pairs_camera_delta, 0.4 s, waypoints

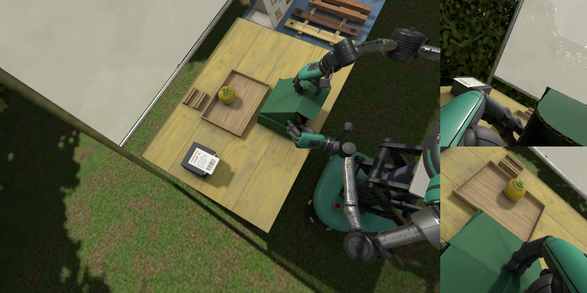R 336 -211 880, 32 44 84, -80 -36 49, 50, tips 15 14 124, 24 79 125, 7 79 125, -10 40 66, -21 39 59. L 291 -91 936, -43 -63 64, 90 -27 35, 5, tips 16 -34 125, 25 -58 128, 6 -50 125, -10 -43 56, -22 -42 51. Base. Camera 1809, -10 -33 -94

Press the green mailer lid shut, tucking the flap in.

R: position x=+0 y=-1 z=+0 rotation rx=-0.1 ry=-0.4 rz=-0.1 grip=+1 thumb thumb_x=+0 thumb_y=+0 thumb_z=+0 index index_x=+0 index_y=+0 index_z=+0 middle middle_x=-1 middle_y=+0 middle_z=+0 ring ring_x=+0 ring_y=+0 ring_z=+0 little little_x=-1 little_y=+0 little_z=+0 | L: position x=+1 y=-1 z=+2 rotation rx=-0.4 ry=+0.4 rz=+0.5 grip=-1 thumb thumb_x=+0 thumb_y=+1 thumb_z=+0 index index_x=+0 index_y=-1 index_z=+0 middle middle_x=+0 middle_y=-2 middle_z=+0 ring ring_x=-1 ring_y=+0 ring_z=+1 little little_x=+0 little_y=+0 little_z=+0 | base forward=+0 left=+0 turn_left=+0.0
